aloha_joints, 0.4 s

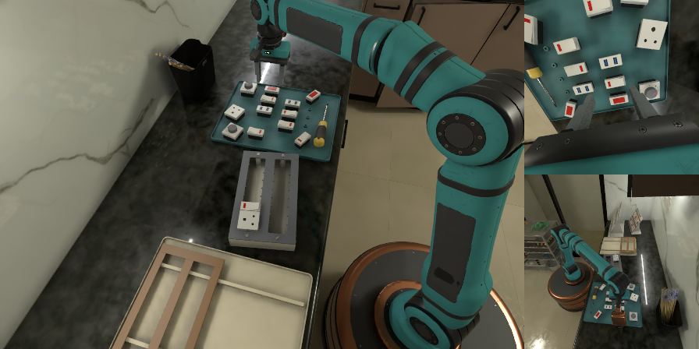R joints 51 18 80 1 82 50, 549 -607 117, 0 1 -100, 98 -19 0, 62. Base. Camera 513 157 692, 6 -57 -82, -100 -6 -3
[0.895, 0.314, 1.397, 0.009, 1.431, 0.868, 0.56, 0.000, 0.000, 0.000]

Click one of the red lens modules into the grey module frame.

[0.941, 0.394, 1.338, 0.003, 1.405, 0.839, 0.56, 0.000, 0.000, 0.000]
